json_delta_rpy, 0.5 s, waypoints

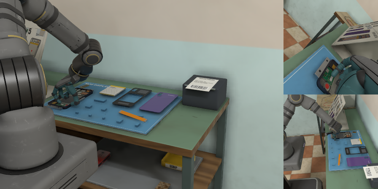R 428 202 833, 0 1 -100, 0 100 1, 26, tips 13 13 91, 13 66 95, 6 37 62. Base. Camera -392 -516 1278, 82 44 -36, 46 -89 -3

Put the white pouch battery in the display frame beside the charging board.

{"arm": {"position": {"x": 68.1, "y": -27.8, "z": 30.4}, "rotation": {"roll": -0.7, "pitch": 0.0, "yaw": -32.8}, "grip": 0.74, "thumb": {"thumb_x": 0.6, "thumb_y": -23.1, "thumb_z": 12.7}, "index": {"index_x": 0.0, "index_y": 22.5, "index_z": 8.7}, "middle": {"middle_x": 0.0, "middle_y": 0.0, "middle_z": 0.1}}, "base": {"forward": -0.6, "left": -0.3, "turn_left": 0.0}}
